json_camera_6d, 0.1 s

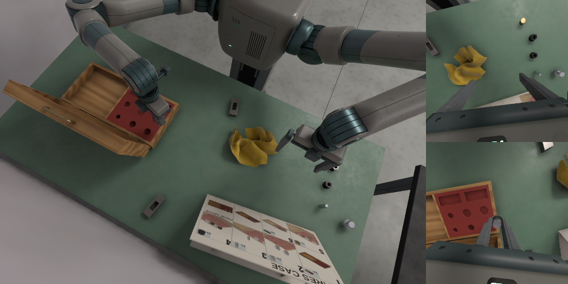R -198 -85 832, -4 33 94, 70 68 -21, 27. L 280 53 754, -4 33 94, 86 48 -13, 128. Base. Camera 900, 4 -33 -94
{"right": {"position": [-0.198, -0.085, 0.832], "rotation": [0.709, -0.655, 0.262, 0.704, 0.679, -0.207], "gripper": 0.027}, "left": {"position": [0.280, 0.053, 0.754], "rotation": [0.501, -0.809, 0.307, 0.865, 0.485, -0.132], "gripper": 0.128}, "base": [0.000, 0.000, 0.000]}

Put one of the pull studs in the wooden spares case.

{"right": {"position": [-0.198, -0.086, 0.832], "rotation": [0.709, -0.654, 0.263, 0.704, 0.679, -0.207], "gripper": 0.017}, "left": {"position": [0.280, 0.052, 0.754], "rotation": [0.501, -0.809, 0.307, 0.865, 0.484, -0.133], "gripper": 0.128}, "base": [0.014, -0.053, 0.019]}
